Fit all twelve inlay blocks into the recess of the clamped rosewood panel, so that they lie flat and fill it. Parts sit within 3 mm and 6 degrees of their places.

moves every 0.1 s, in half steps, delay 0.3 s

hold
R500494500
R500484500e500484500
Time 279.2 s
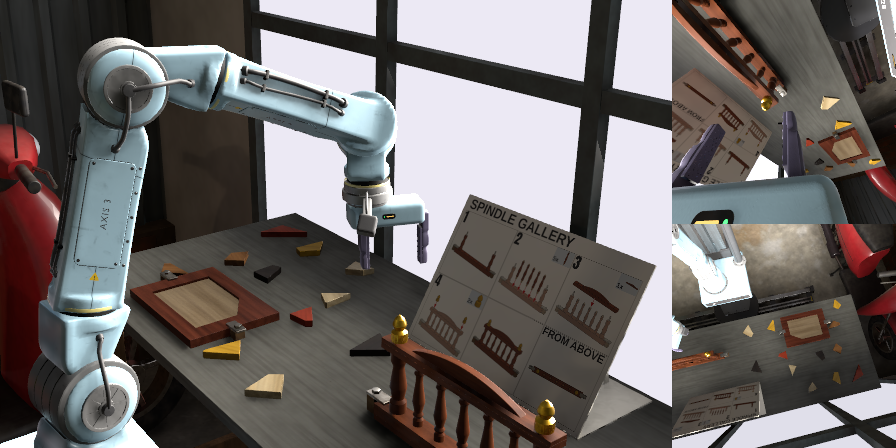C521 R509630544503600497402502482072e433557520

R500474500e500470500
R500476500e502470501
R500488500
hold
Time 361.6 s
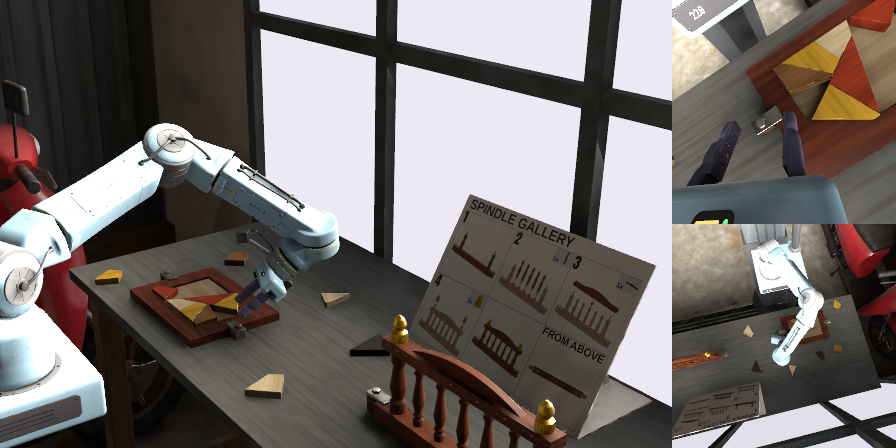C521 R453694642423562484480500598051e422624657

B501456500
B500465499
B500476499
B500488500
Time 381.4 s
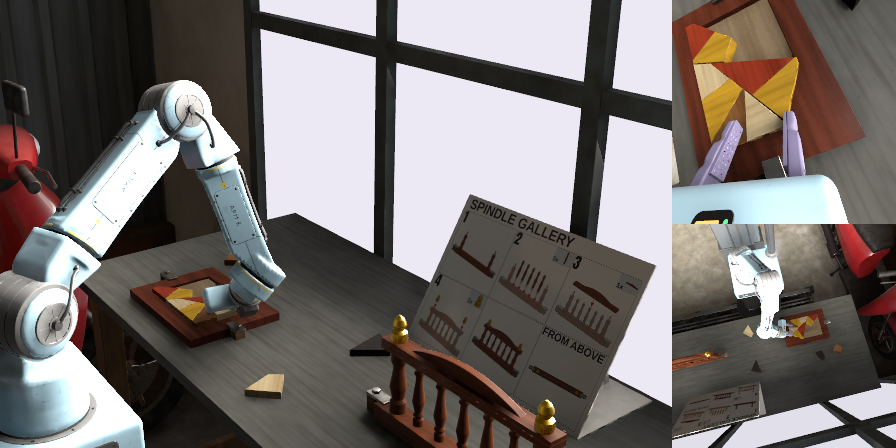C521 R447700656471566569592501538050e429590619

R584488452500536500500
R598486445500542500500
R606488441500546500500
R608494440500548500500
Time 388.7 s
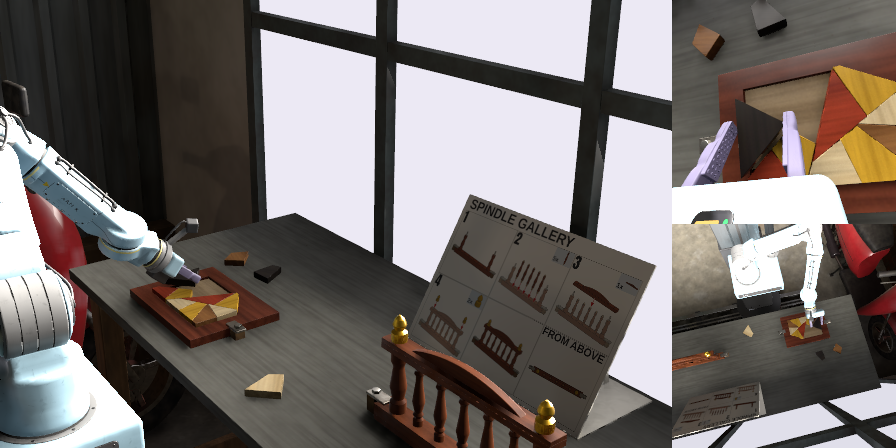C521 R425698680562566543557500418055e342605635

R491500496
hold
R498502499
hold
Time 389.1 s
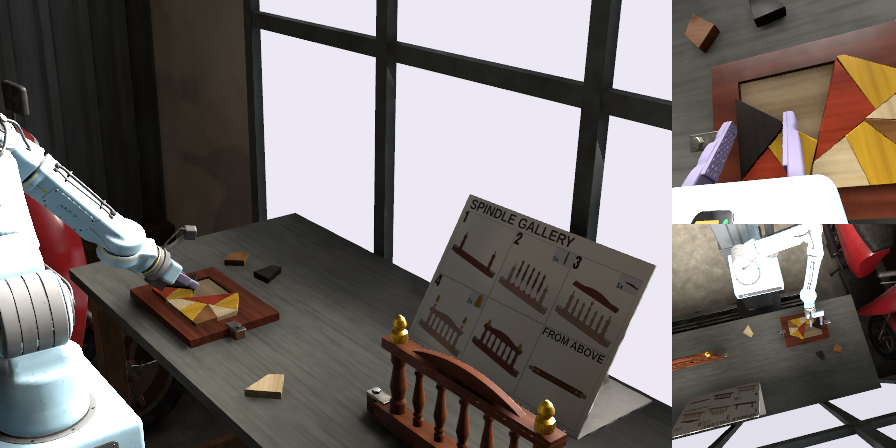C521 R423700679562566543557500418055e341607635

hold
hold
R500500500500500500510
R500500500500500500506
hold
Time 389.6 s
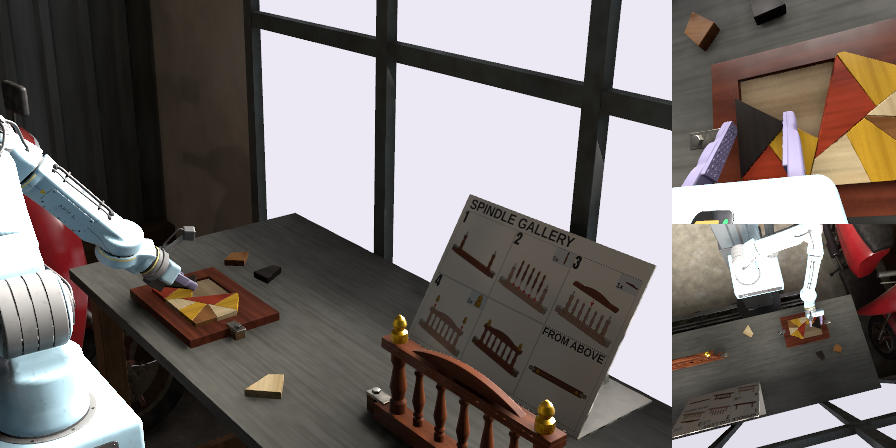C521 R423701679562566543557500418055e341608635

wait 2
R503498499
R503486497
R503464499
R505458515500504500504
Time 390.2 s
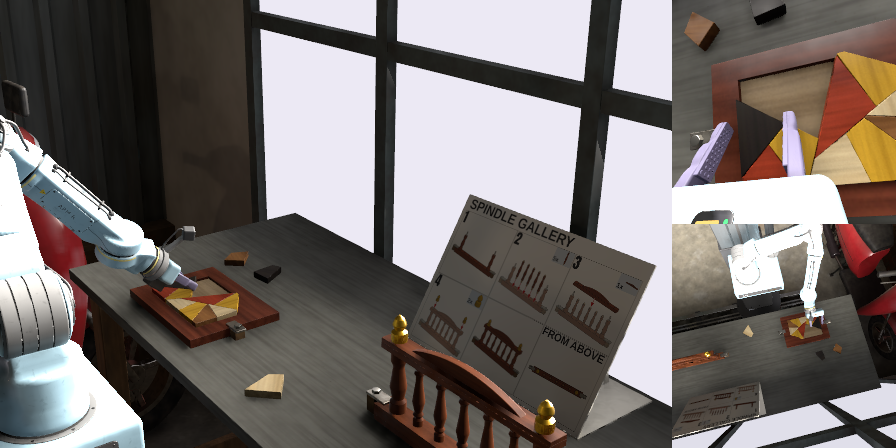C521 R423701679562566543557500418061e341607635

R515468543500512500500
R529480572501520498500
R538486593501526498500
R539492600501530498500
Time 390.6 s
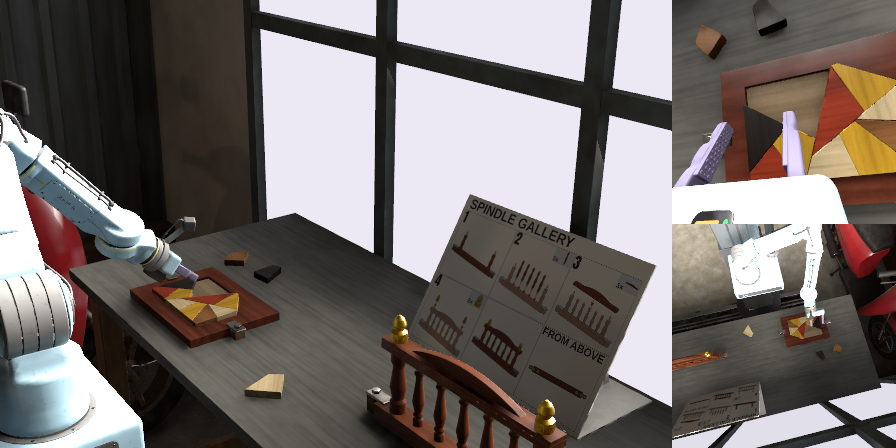C521 R424694681563566542556500417065e342603633

R537500599501530498500e522588548
R534512592501526498500
R532526586501522498500
R528534570501520498500
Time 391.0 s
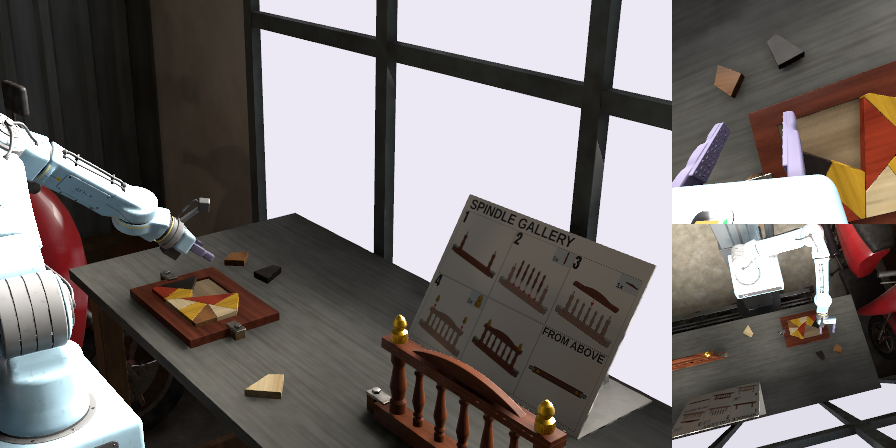C521 R432692699570565530540499408065e344613640

R517528544501512498500
R507514520501506498500
R504504506
hold
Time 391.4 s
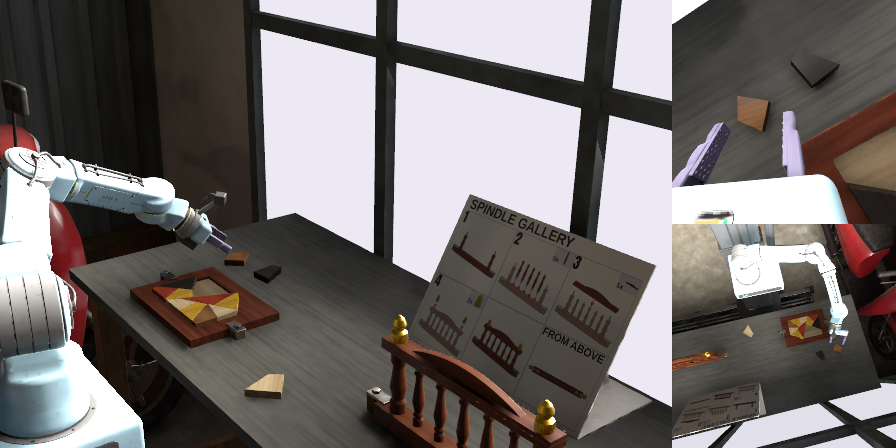C521 R439697718575564516522499402065e355635650

R500500500
hold
hold
hold
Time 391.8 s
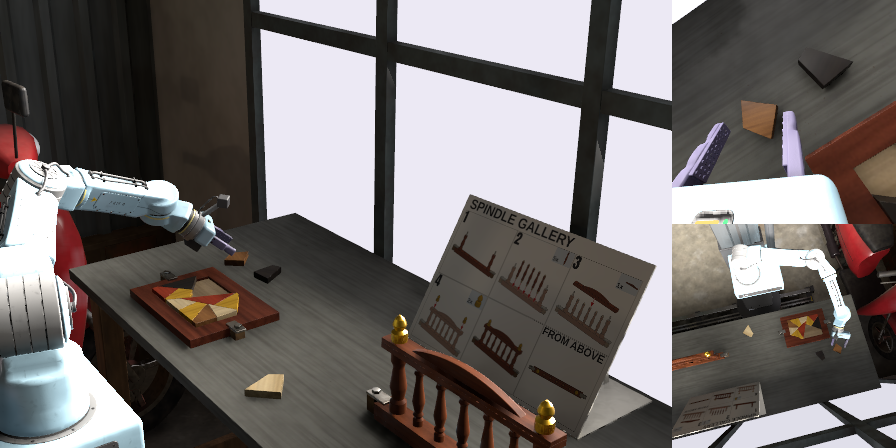C521 R440698719576564515520499402065e356637650

hold
R521516513500500500494
R540532525
R539534522
R518520509
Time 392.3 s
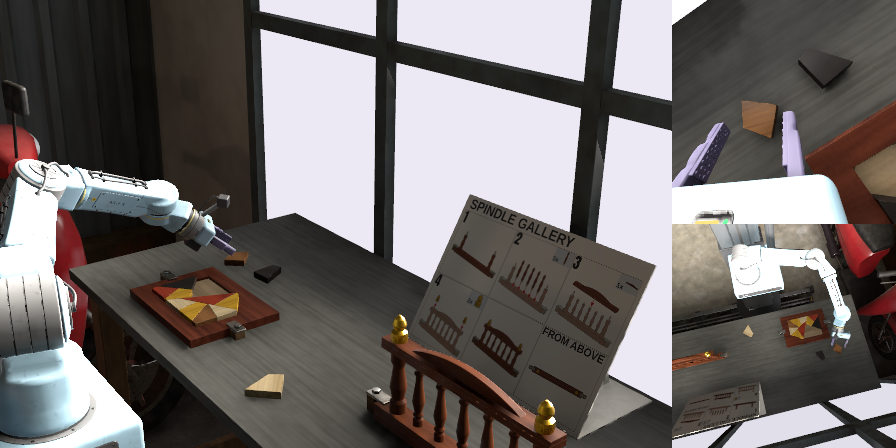C521 R441699720576564516521499402065e357638651

R505510504503500499500
R501508503
hold
R500500500500500500487
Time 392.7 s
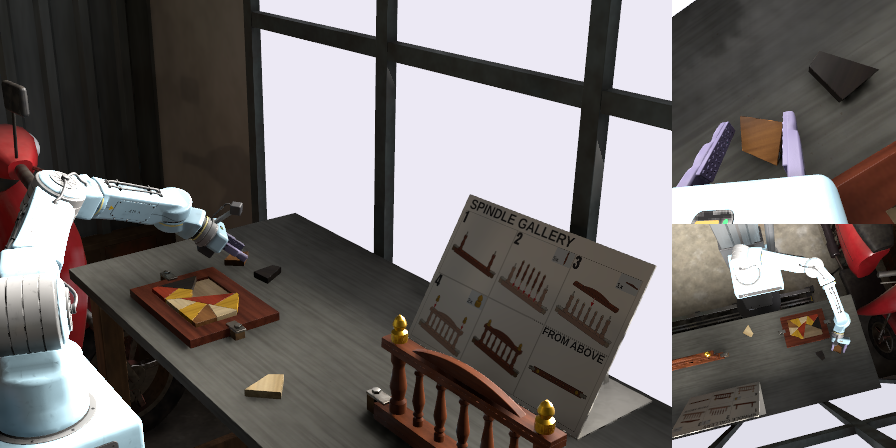C521 R447704723576563515520500402059e364644653

hold
R500500500
hold
R500500500500500500493
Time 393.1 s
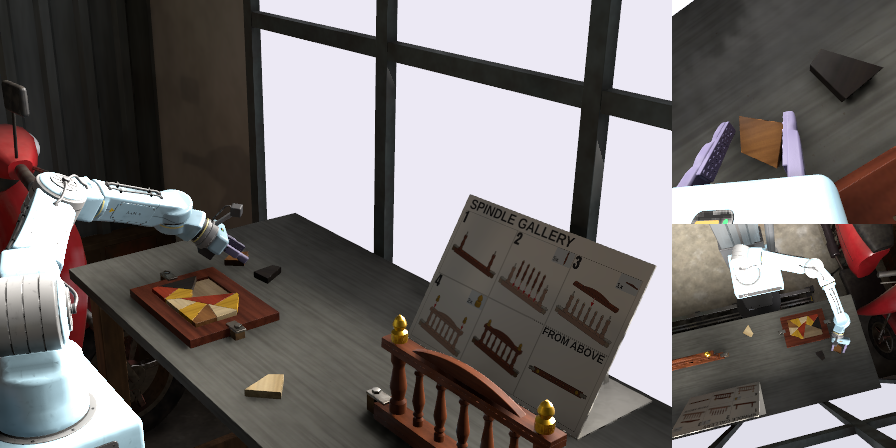C521 R447705723576563515520500402051e364644653

hold
R500494500
R500464500
R498436495500498500500e488454493
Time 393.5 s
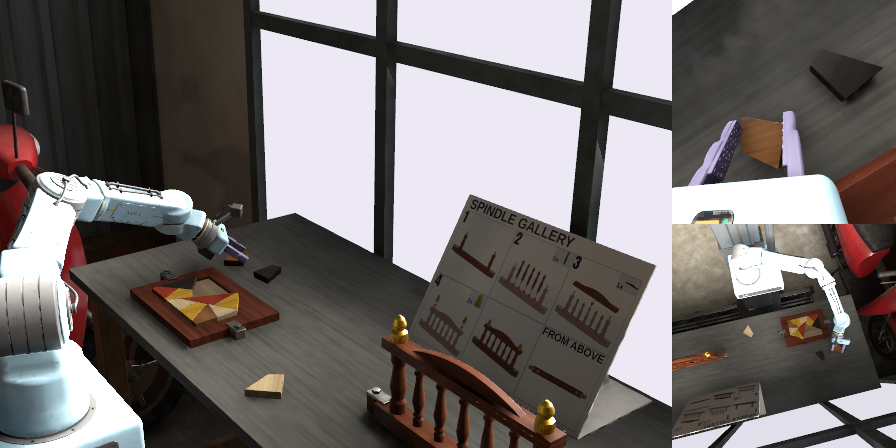C521 R447705723576563515520500402050e364644653

R486440471500494500500e462438482
R474462442500488500500e440430473
R464480423500484500500
R463486416498484499500
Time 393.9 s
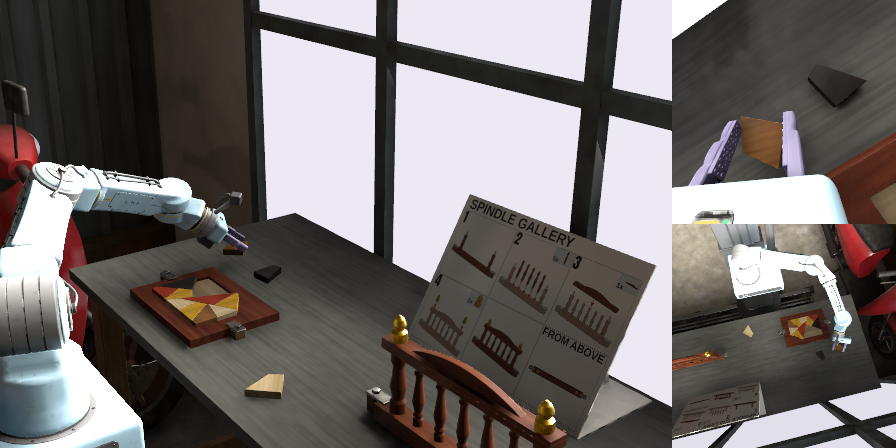C521 R446695721575563517522500402050e360635651

R460494408497484501500
R455502398499482502500
R457512398500480500500
R463522411498482499500
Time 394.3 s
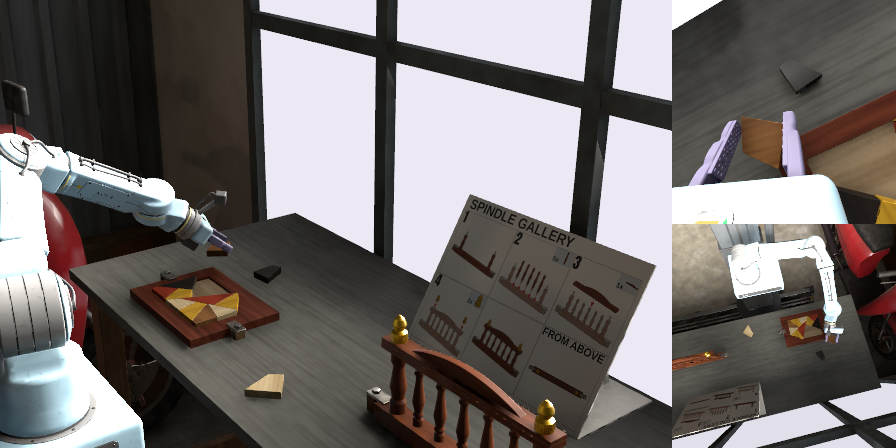C521 R437692703573563526534499406050e347619643

R471526432497488501500
R483518461499494502500
R494510483
R499504493
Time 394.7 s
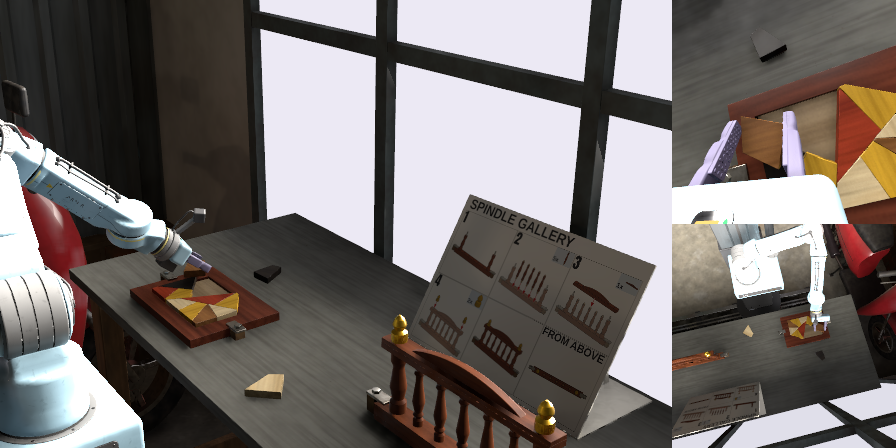C521 R429695684568564535546499411050e339610636

hold
hold
hold
hold
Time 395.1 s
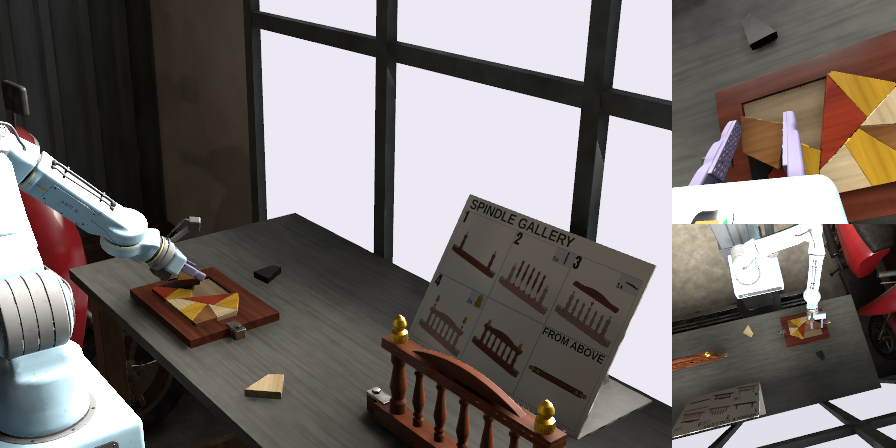C521 R428696681568564536547499412050e339609635

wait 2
R525498476501498498500
R545496453503496499500
R541498456
R522500477e526488506
R511506489e513498505
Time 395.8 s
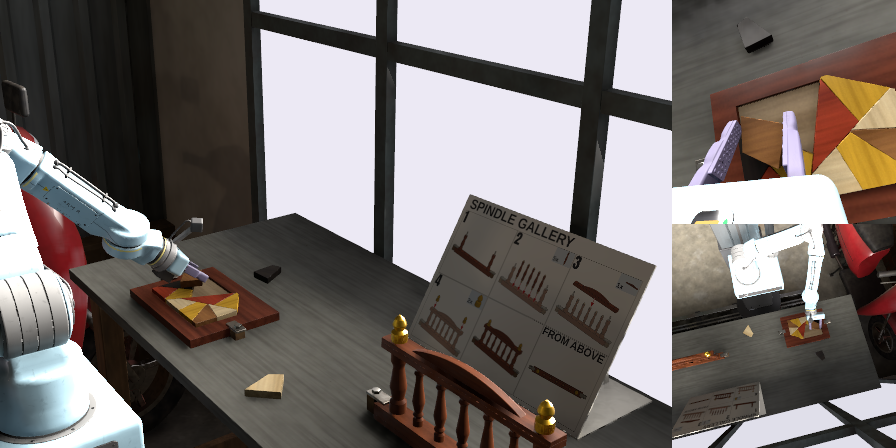C521 R432696676568563537548500412050e343607636

R507510494e507506505
R501518498e501516509
R498524499e500520511
R499518497e497516507
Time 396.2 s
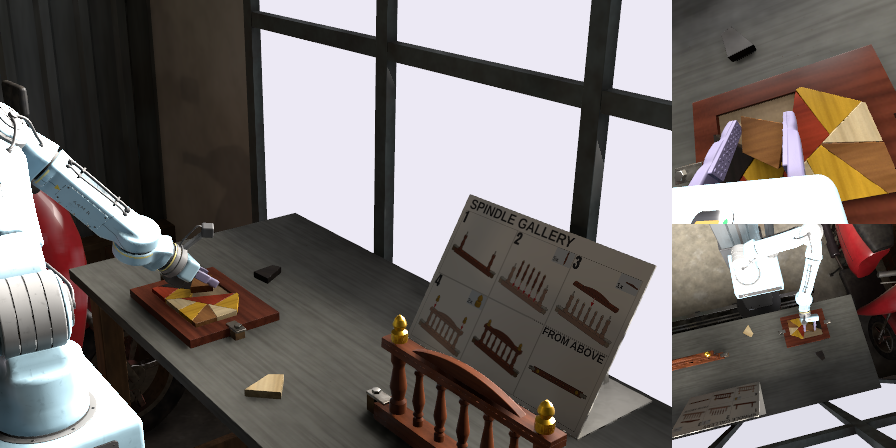C521 R436697673567563538549500413050e346606637

R497506497e496506500
R495500496e496500498
Re498500499
hold
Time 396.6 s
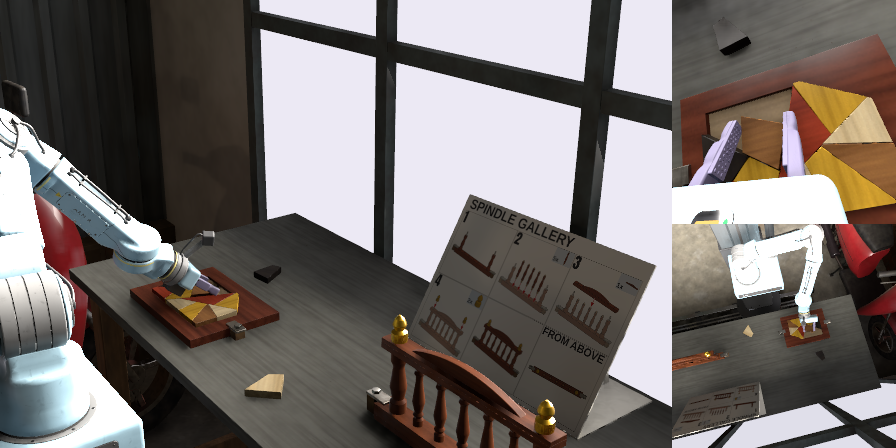C521 R435700672568563538549500413050e346609639

hold
R500500500500500500510
R500500500500500500506
hold
hold
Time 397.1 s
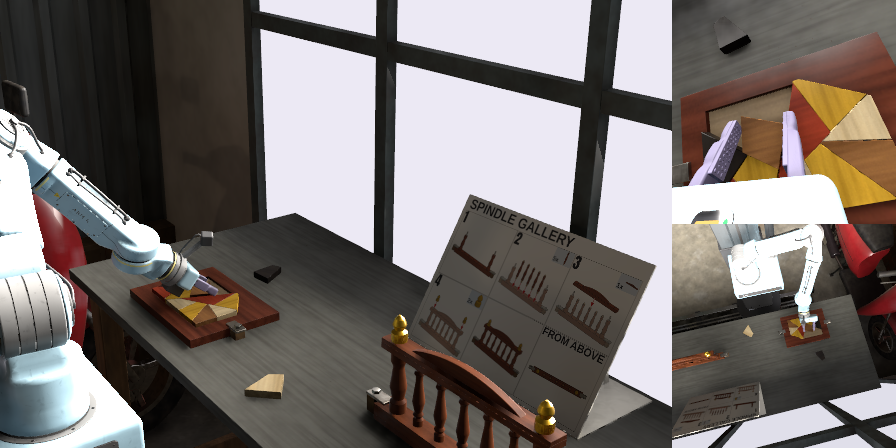C521 R435700672568563538549500413050e345609638

R501500498
hold
R501488498
R501466498
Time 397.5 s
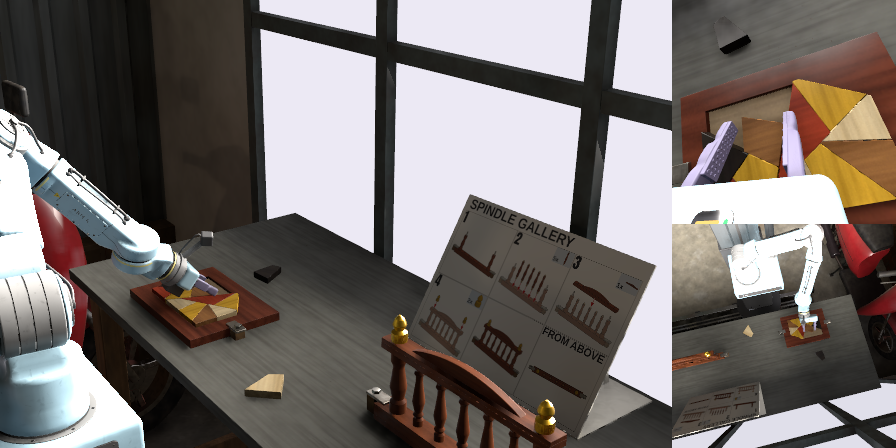C521 R435700672568563538549500413056e346609638

R511458509500492500504
R530468527500480500500
R550480546500468500500e599458510
R563486558500458500500
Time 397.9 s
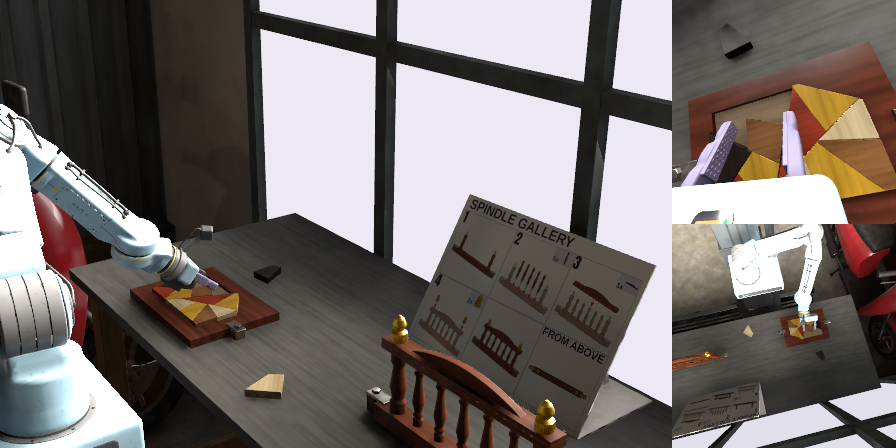C521 R436695672567563539551500414057e347604636

R571490565499452502500
R572498566499450502500
R568510562499452502500
R558528554499458502500
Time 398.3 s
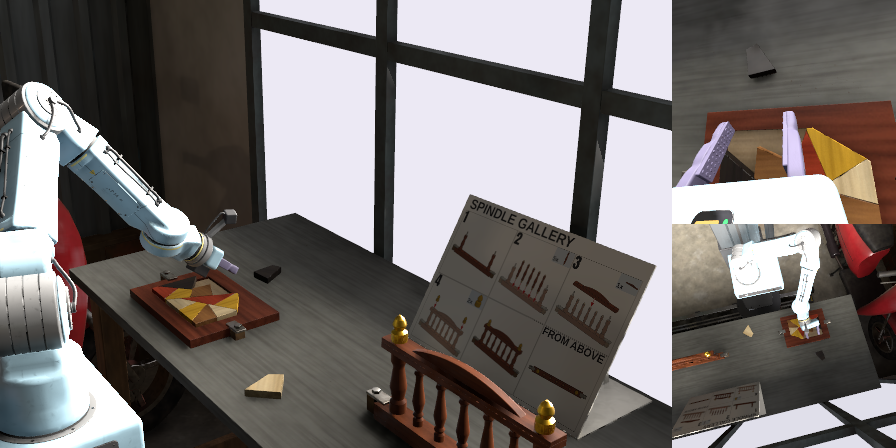C521 R448692684553564556573499432060e372597638

R544532540499468502500
R525524523500482500500
R511512511500492500500
hold
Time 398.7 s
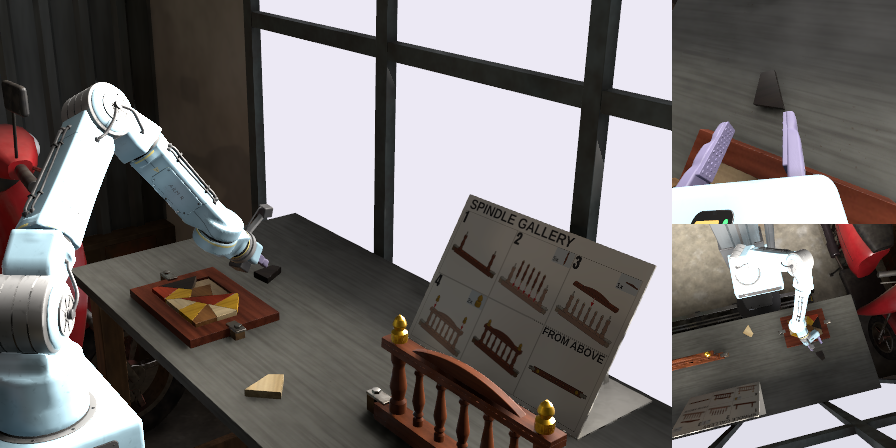C521 R461696695533565568590500456060e396600640

hold
hold
hold
hold
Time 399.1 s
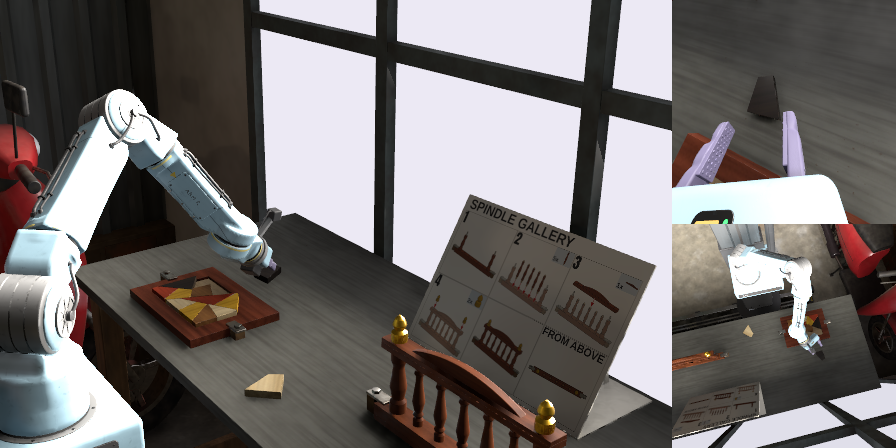C521 R462698697531565569591500460060e399602640

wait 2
R501518524500498500494
R501534546
R503536540500500500500
R502522520
R501512507
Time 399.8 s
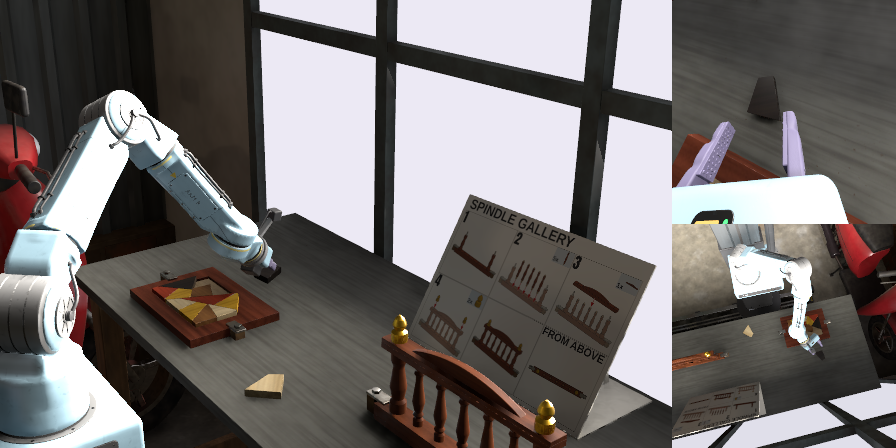C521 R462700700530565569592500460054e400606642

R498508504
hold
R498500499500500500487
hold
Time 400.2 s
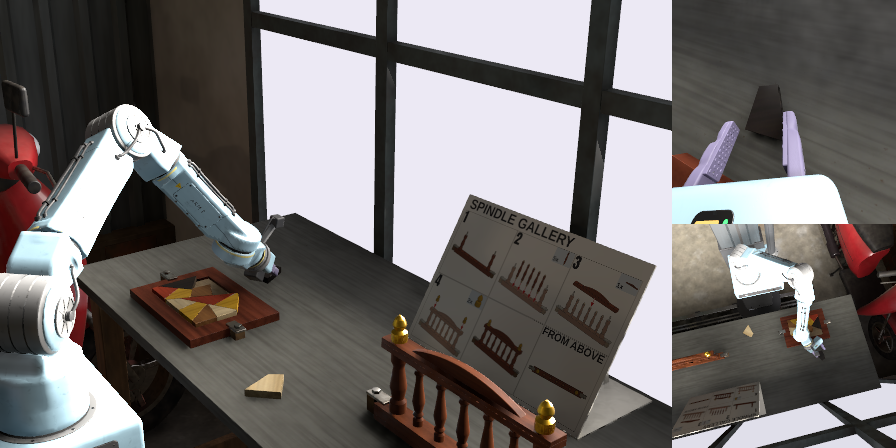C521 R463705704531565569592500460054e400610644

hold
R500500500500500500491
hold
hold
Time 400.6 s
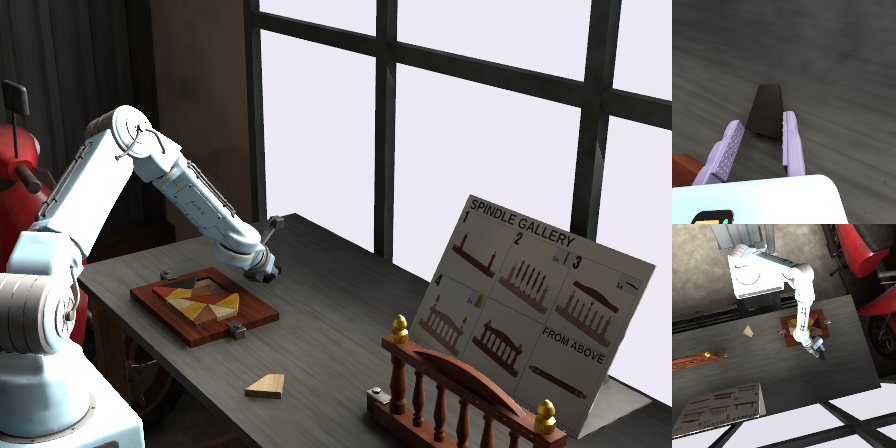C521 R463705704531565569592500460045e400610644

R500494500500500500504
R500464500
R498436499500496500500
R485440490500478500500
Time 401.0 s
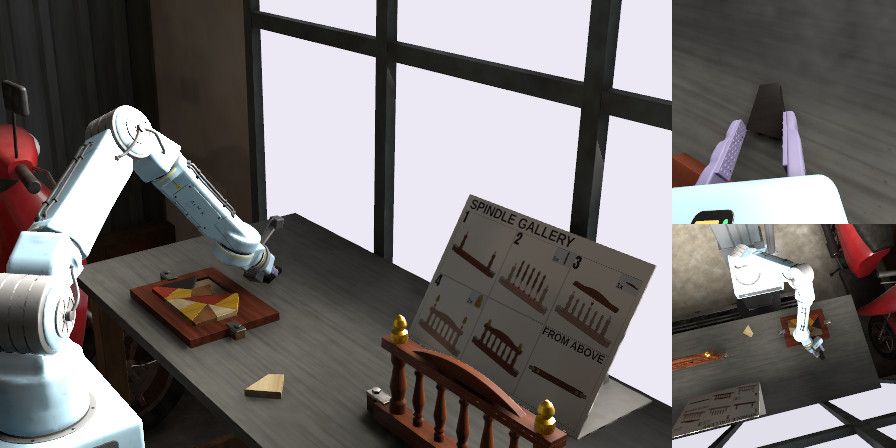C521 R463705704531565569592500460044e400609644

R470460477500458500500
R457476467500440500500
R445484460499426502500
R444496458499422502500
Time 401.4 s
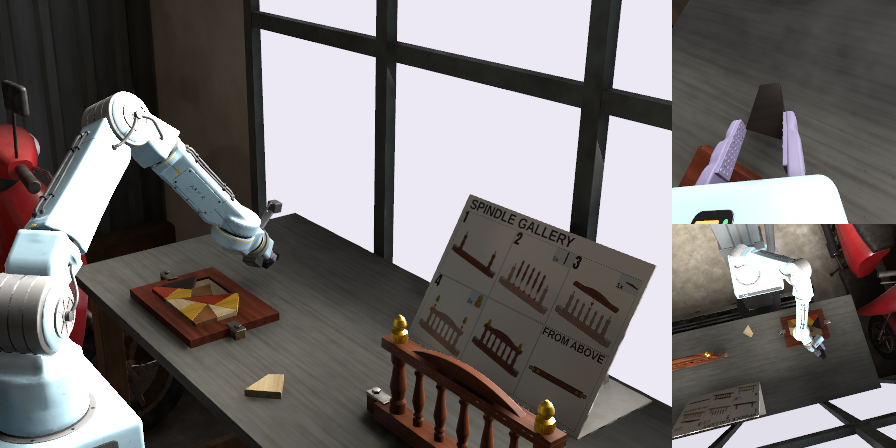C521 R460694703523565572595500470045e403599638

R444506458499422502500
R449520462499430502500
R460528466499442502500
R472524478499460502500
